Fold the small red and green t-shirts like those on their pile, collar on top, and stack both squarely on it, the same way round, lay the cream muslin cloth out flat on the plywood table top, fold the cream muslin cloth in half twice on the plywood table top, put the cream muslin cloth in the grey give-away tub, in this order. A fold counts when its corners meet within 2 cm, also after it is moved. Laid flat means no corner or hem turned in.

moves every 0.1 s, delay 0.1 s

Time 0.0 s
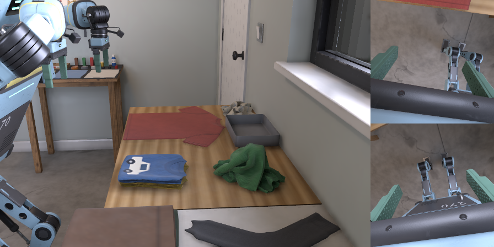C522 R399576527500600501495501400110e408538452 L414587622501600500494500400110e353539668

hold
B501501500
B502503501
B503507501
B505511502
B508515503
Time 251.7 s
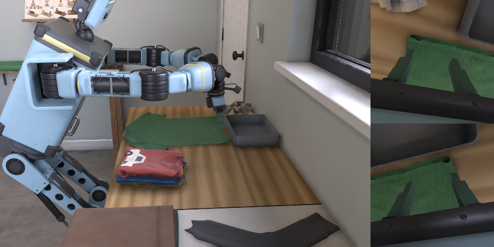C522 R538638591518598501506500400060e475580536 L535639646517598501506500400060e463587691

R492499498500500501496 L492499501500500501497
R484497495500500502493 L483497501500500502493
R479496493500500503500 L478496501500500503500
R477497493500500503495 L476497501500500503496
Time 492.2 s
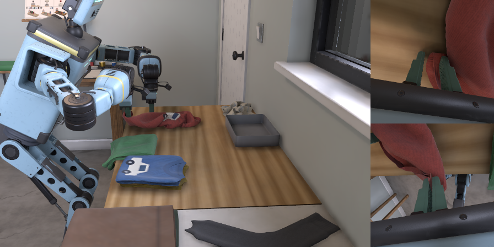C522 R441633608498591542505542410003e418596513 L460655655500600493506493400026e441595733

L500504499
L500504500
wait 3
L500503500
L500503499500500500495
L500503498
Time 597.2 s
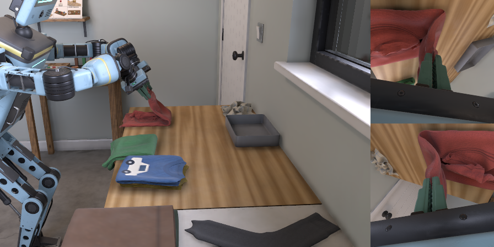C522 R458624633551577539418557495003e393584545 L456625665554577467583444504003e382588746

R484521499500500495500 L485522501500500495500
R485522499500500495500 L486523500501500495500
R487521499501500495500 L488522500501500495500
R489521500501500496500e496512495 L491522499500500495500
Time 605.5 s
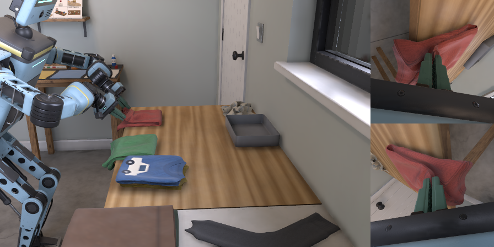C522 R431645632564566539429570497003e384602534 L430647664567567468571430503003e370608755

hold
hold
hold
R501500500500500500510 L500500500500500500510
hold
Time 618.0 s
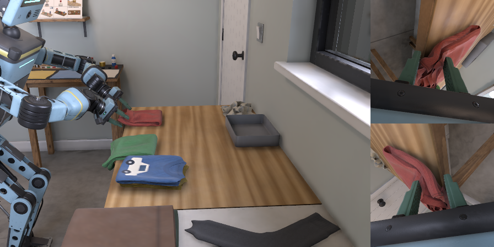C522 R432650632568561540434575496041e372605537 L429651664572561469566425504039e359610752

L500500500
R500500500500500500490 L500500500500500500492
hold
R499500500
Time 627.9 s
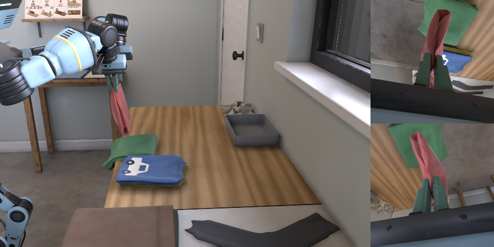C522 R439590545503593536400504499006e384564474 L438591577504593464600497501008e383568643

B501462498
B501463497
B501465497
B501466497
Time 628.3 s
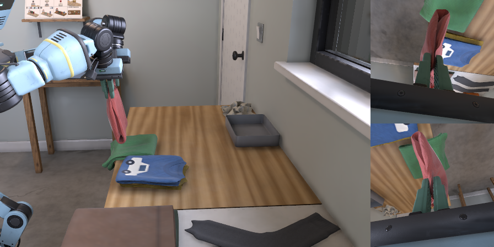C522 R440590527503593536400504500006e384564458 L438591559503593464600497500008e385568626

B501467498
B500469498
B500471497
B500473497
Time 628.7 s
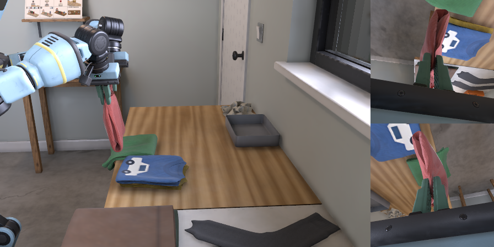C522 R440590511504593536400504501006e383564443 L438591543503593464600497499008e385568612

B501475498
B501477499
B500479499
B500482498
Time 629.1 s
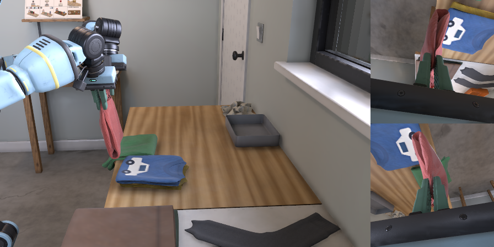C522 R440590501504593536400504501006e383564433 L439591533503593464600497499008e386568601

B500484498
B501487499
B501489500
B500492499
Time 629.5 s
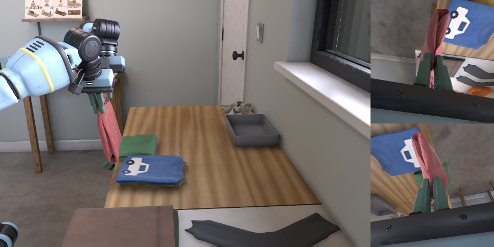C522 R440590494504593536400504502006e383564426 L439591526503593464600497499008e386568595

B500495499
B500497500
hold
hold
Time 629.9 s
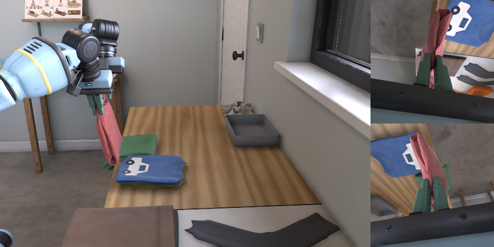C522 R440590492504593536400504502006e382564425 L439591524503593464600497498008e386568593

hold
hold
hold
R499500500
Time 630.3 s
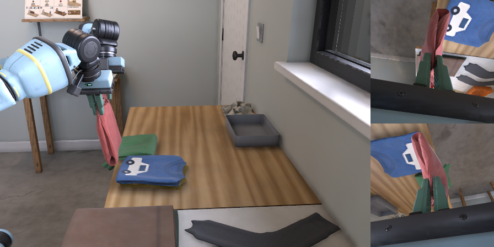C522 R440590492504593536400504502006e382564425 L439591524503593464600497498008e386568593

R498500500 L498500500 B501500500
R498500500 L497500500 B503500500
R497500500 L497500500 B504500500
R497500499 L497500500 B504501500
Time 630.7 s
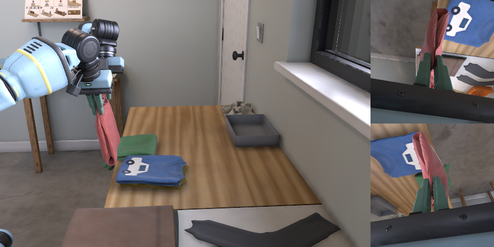C522 R440590492504593536400504502006e383564424 L439591524503593464600497498008e387568594

R495500499 L495500500 B505501500
R493500500 L494500500 B506500500
R493500499 L494500499 B506500500
R494500498 L493500499 B507501500
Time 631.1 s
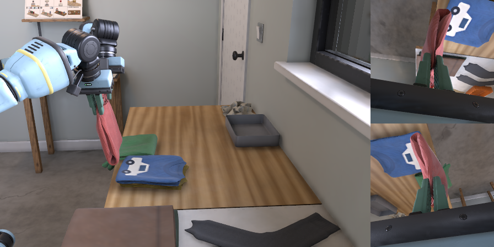C522 R439590492504593536400504502006e385565422 L439591524503593464600497499008e389569595

R492500499 L491500500 B508501500
R491500500 L491500501 B509501500
R490500499 L491500499 B510501500
R489500499 L490500498 B511501500
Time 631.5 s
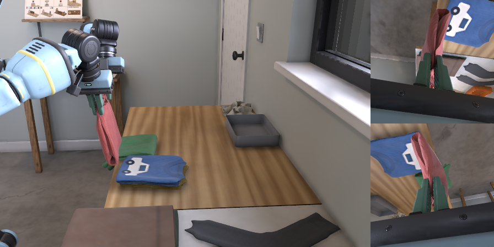C522 R440590492504593536400504502006e388565419 L439591524503593464600497498008e392569598

R489500499 L489500499 B511501500
R489500499 L488500500 B512501501
R487500499 L487500499 B512501501
R487500499 L487500499 B513502500
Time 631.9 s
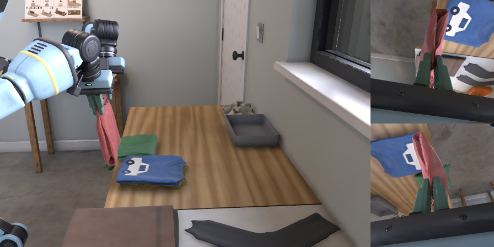C522 R440590492504593536400504501006e392565416 L439591524503593464600496499008e396570601

R486500498 L486500499 B514502500
R486500499 L486500499 B514501500
R486500499 L486501499 B515501500
R485500498 L485500499 B515502500
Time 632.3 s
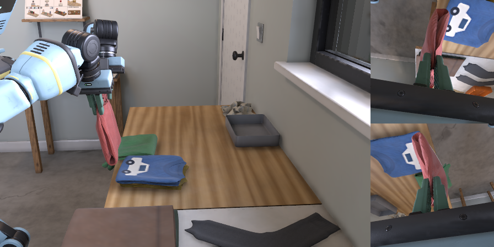C522 R440590492504593536400504501006e396566413 L439591524503593464600497499008e402570604

R484500498 L485500499501500500500 B516502500
R484500499 L484500500 B516501500
R484500498 L484500499 B516501500
R483500497 L483500498 B516502500
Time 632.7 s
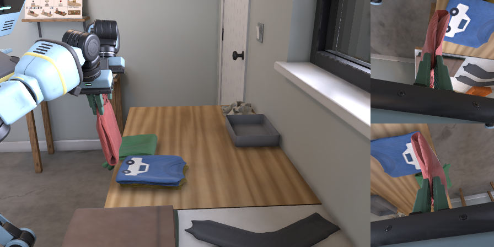C522 R440590492504593536400504501006e401566410 L439591524503593465600496499008e408570607

R483500498 L483500499 B517502500
R483500500 L483500499 B517502501
R483500499 L483501499 B517502501
R483500498 L483500499 B517502500
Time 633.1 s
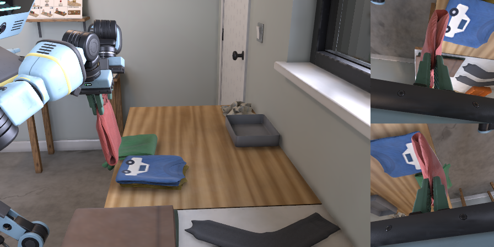C522 R440590492504593536400504501006e407566407 L439591524503593464600496499008e414570610

R483500498e494495492 L483500499 B518501500
R483500498e494495492 L483500498 B518501500
R483500498e495498493 L483500498 B517502500
R483500498 L483500499 B517502500
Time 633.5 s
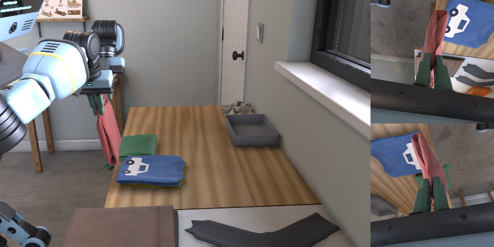C522 R440590492504593536400504501006e412565405 L439591524503593464600497499008e421570612

R482499499 L482500500 B517502500
R483499498 L483500499 B517502500
R484501498 L484500498 B517502500
R484500498 L484500499 B517501501
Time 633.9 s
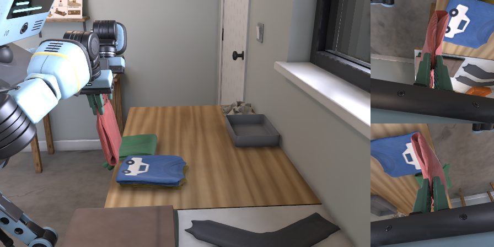C522 R440590492504593536400504501006e418565403 L439591524503593464600497499008e428570614

R484500498 L484500499 B516501501
R484500498 L484500499e498495501 B516502500
R484500499 L484500499e498493500 B516502500
R485500499 L485500499 B515501500
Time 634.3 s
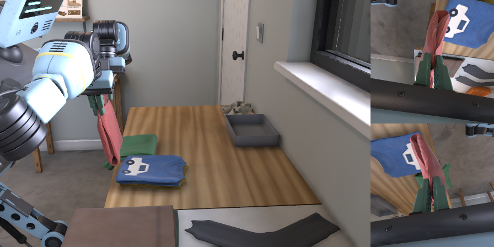C522 R440590492504593536400504501006e423564401 L439591524503593464600497499008e434568615

R486500498 L486500499 B514501500
R486499498 L486500498501500500500 B514502500
R486500499 L486500499 B514502500
R487500499 L488500500 B513501500
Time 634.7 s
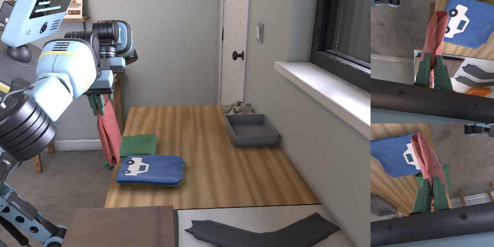C522 R440590492504593536400504501006e428564400 L439591524503594465600497499008e440567615

R488500498 L489500499 B512501500
R488500498 L488500498 B511501500
R489500499 L488500499 B511501500
R490500500499500500500 L490500500 B511501500
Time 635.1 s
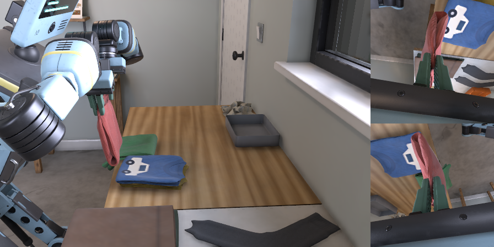C522 R440590492504593536400504501006e432563400 L439591524503594465600497499008e445566615

R491500499 L491500500 B510501500
R491500499 L492500499 B508501500
R492500499 L491500499 B508501500
R493500499 L492500499 B507501501
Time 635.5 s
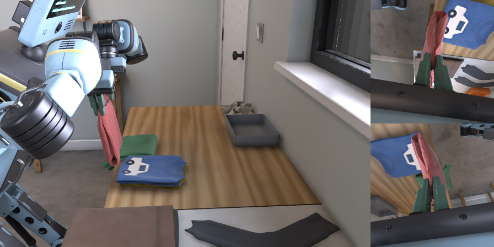C522 R440590492504593536400504501006e436563400 L439591524502593465600497499008e449565615

R494500499 L494500500 B506501501
R495500500 L495500500 B505500500
R495499500 L495500500 B505500500
R496500499 L496500499 B504500500
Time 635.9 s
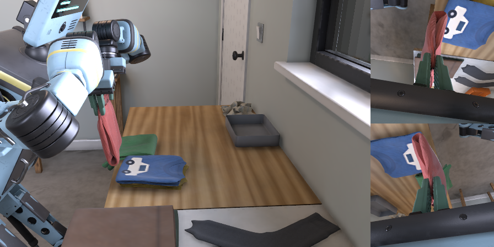C522 R440590493504593536400504501006e438562400 L439591524502593464600497499008e451565615

R497500499 L498500500 B503500500
L498500500
L498499500500500500500 B501501500
R499500500
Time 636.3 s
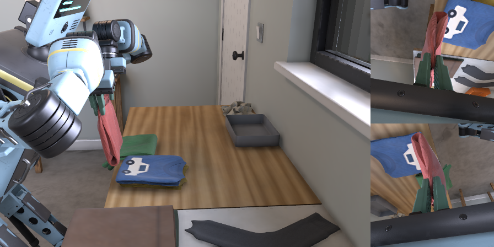C522 R440590492504593536400504501006e439562400 L439591524502593464600497499008e452564615

L500500501
hold
hold
hold
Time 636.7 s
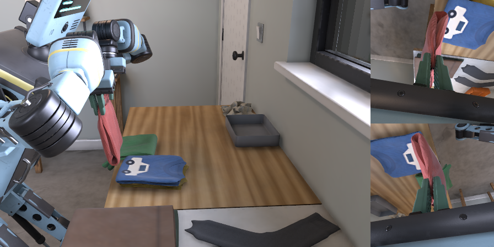C522 R440590493504593536400504501006e439562400 L439591525503593464600497499008e452564615

hold
R501503501500500501500 L501503501500500501500
R501505502500500503500 L501505502500500503500
R501507503500500504500 L501507503500500504500
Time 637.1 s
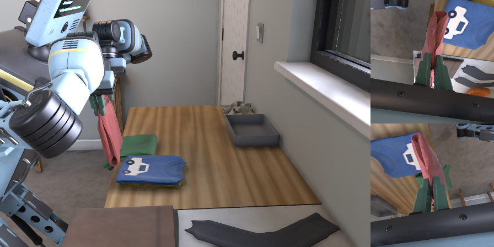C522 R441591493502593536400502501006e439563400 L439592525501593464600498499008e452565616

R501508503500500504500 L502508503500500504500
R501509503500501504500 L502509504500500504500
R502510504500501504500 L502510504500501504500
R502510504500500504500 L501510504500501504500
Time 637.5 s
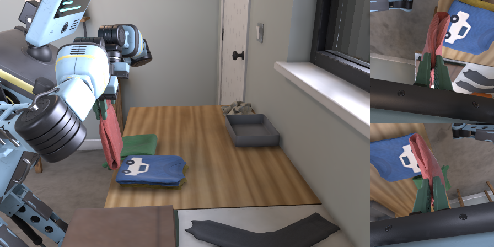C522 R441595495497593536400496502006e441566401 L440596526496593464600504498008e452570618

R502510504500500504500 L502510504500500505500
R502510504500501505500 L502510504500500505500
R502510504500501505500 L502510504500500504500
R502509503500500504500 L502510503500500504500
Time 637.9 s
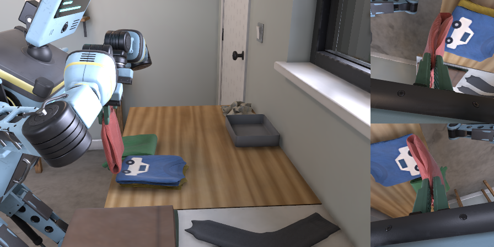C522 R442599496491593536401490502006e443569403 L441600528490593464599510498008e451574620

R501508503500500504500 L502509503500500504500
R501507503500500504500 L501507503500500504500
R501506502 L501505503500500503500
R500503501500500501500
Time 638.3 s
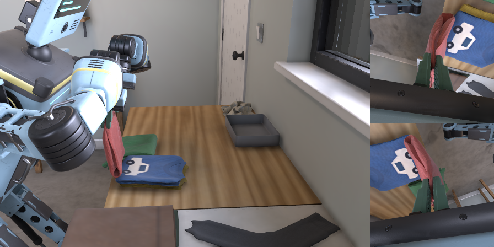C522 R443603498487592536401485502006e444572404 L442603529485592464599515498008e451578622

R500501500 L500502500
hold
L500500500
hold
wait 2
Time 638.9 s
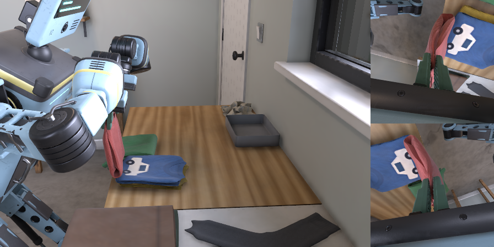C522 R443603498486592536401485502006e444572404 L442604529485592464599515499008e451578622

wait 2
R500502500500500501500 L500502500500500501500
R500505500500500502500 L500505500500500502500
R500507500500500503500 L502507500500500503500
R501506500 L504506500
R502505500500500502500 L505506500500500502500
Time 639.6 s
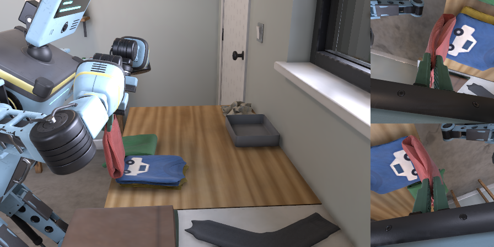C522 R443605498484592536402482502006e444574404 L442606529483592464598518499008e451580622

R502505500500500503500 L505506500500500503500
R502505500500500503500 L507504500500501503500
R503503500500500503500 L509502500500501503500
R506501500500500504500 L511501500500500504500
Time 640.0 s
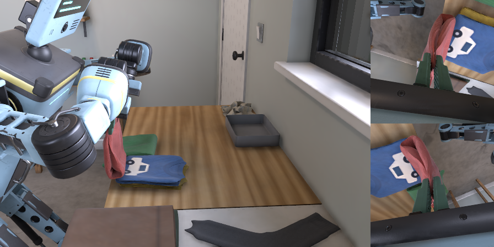C522 R444607498481591536402479502006e444576404 L445608529479591465598521498008e451582622

R510500500500500505500 L513500500500500506500
R517499500500500506500 L518499500500500506500
R523499500500500506500e504501505 L522498499500500506500
R526499500500500506500 L524498499500500506500e504499493
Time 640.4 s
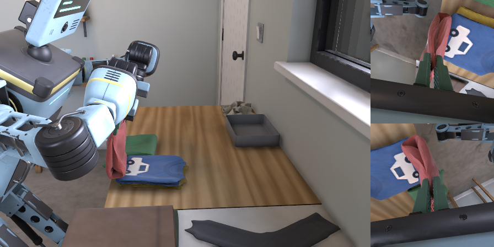C522 R449607498474589536404471502006e446577406 L452608529472589465596529498008e452584619

R527498499500500507500 L525499500500500507500
R526501500500500507500 L524500500500500507500
R524504500500500507500 L523503500500500507500
R524507500500501507500 L522506499500500507500
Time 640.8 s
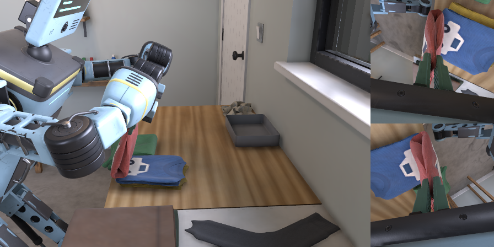C522 R461607497465586536408462502006e449579410 L463608529464586465592538498008e454584615

R524510500500501507500 L522510499500500507500
R522512500500500507500 L521512499500500507500
R521513500500500506500 L520512500500500507500
R519514500500500505500 L518513500500500506500
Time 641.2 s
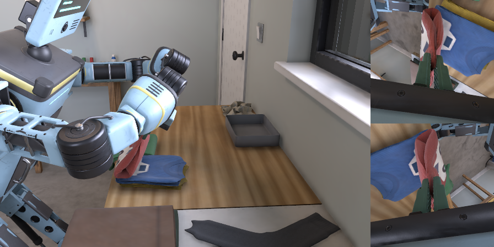C522 R471612497456582537412452502006e452582416 L472613529455582465588548498008e457587610

R518514500500500505500 L517514499500500505500
R515515500500500505500 L516515499500500504500
R514515500500500504500 L514515499500500504500
R512515500500500503500 L511515500500499504500
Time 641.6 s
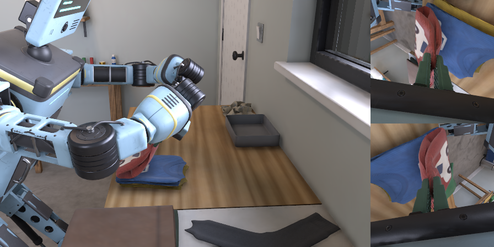C522 R478618497450578537416446502006e454586421 L479619529449579465584554498008e458590604

R509514500500500503500 L509514500500500504500
R507513500500500503500 L508512500500500503500
R507512500500500503500 L507512499500500503500
R506512500500500503500 L506512500500500503500
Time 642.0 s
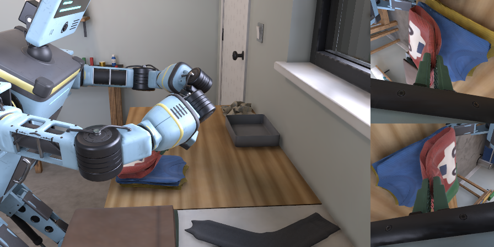C522 R482624497447576537418442501006e455589425 L483625529445576465581558498008e459593601

R505511500500500503500 L505511500500500503500
R503510500 L503509499
R502508500500500502500 L502508499500500502500
R501505500 L501505500
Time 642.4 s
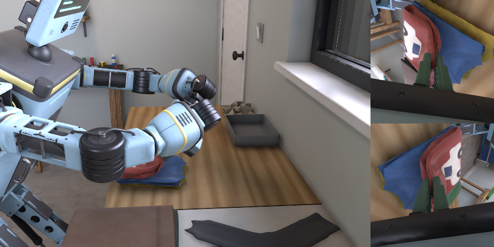C522 R484628497444574537420439501006e456592427 L485629529443574465579561498008e459595598

hold
hold
hold
hold
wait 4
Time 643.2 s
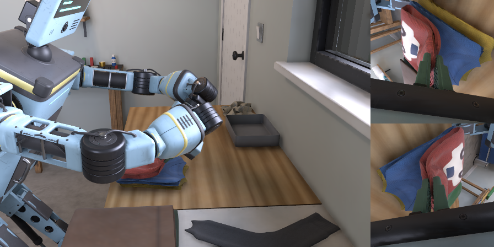C522 R484629497443574537421439501006e456592428 L485630529442574465579561498008e459595598

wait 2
R502503500500500501500 L502504500500500501500
R504507500500500502500 L503508500500500502500
R505511500500500502500 L504511500500500503500
R505512500500500502500 L504511500
R504512500500500502500 L504511500500500502500
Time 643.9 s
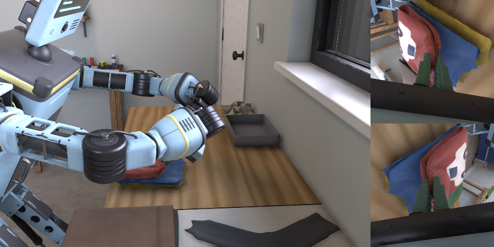C522 R486633497442572537422437501006e457594430 L487634529440572465577564499008e459597595

R504512500500500502500 L504511500500500502500
R504511500500500502500 L503511499500500502500
R503509500 L502509499
R501505500 L501505500500500501500
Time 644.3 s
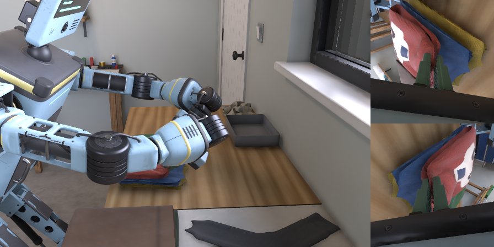C522 R488637497440571537424435501006e457596433 L488639529438571466576565499008e460599593

hold
L500500500
hold
R500501500500500501514 L500500500500500500512
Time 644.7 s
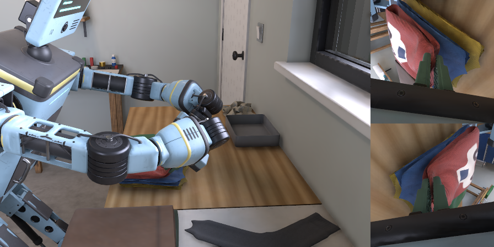C522 R488638497440571537424435501006e457596433 L488639529438571466576566499008e460599592

R501501500 L501501500
R503501500 L503501500
hold
R502500500500500499500 L502500500
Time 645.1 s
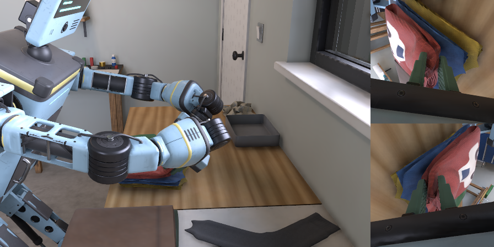C522 R488639497439570537425434501020e457596435 L489640529438571465576566498020e460599591

R505500500500500498500 L505500500500500498500
R510500500500500496500 L509500500500500496500
R513500500500500495500 L512500500500500495500
R513500500500500495500 L514500500500500495500
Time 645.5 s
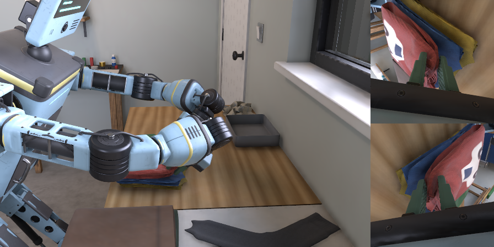C522 R492639497443573537422438501020e458595436 L492640529441573466578562499020e460597590

R513500500500501494500 L514500499500500495500
R513500500500500494500 L513500499500499494500
R512499500500500493500 L512500499500499493500
R512499501500500493500 L511499500500500493500
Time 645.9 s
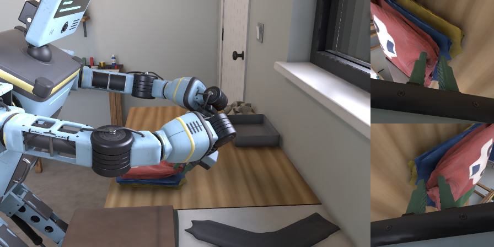C522 R498638497450578537416445501020e458593438 L498640528448578465584555499020e461595588

R512499500500500493500 L511499500500500493500
R512499500500500492500 L512498500499500492500
R511498500500500492500 L512498500499500492500
R511498500500500492500 L512498499500500492500
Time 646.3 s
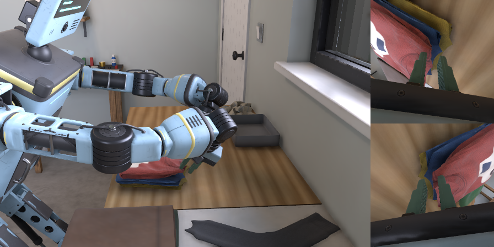C522 R503638496459583537411455501020e459591438 L503639528457583465589545498020e461593588

R511497500500500492500 L511498499500500492500
R511496499500501492500 L510497500500500492500
R509495499500501493500 L509495501500499492500
R507494500500500493500 L506493500500500493500
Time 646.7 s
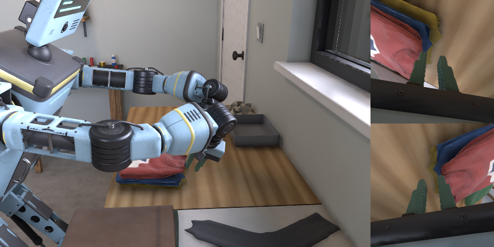C522 R507636496469588537406466502020e459589436 L508637528468588465594534498020e461591590

R505491501500500493500e499490492 L505491500500500493500
R504488500500500493500 L504489500500500493500
R503485499500500493500 L503485500500500493500
R502484500500500494500 L503483500500500494500
